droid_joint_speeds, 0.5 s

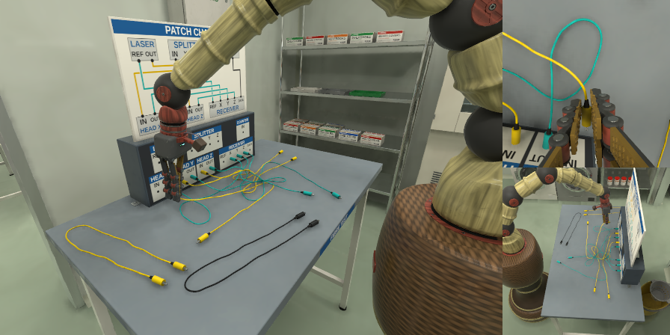R joints -10 30 26 71 -2 45 11, 741 115 71, 14 0 -99, 0 100 0, 12. Torso joints 204. Base. Camera 295 605 418, 36 -84 -40, -92 -39 -2

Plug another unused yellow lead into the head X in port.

[0.03, 0.24, -0.08, -0.24, -0.08, 0.09, 0.41, 1.00, 0.000, 0.000, 0.000, 0.000]
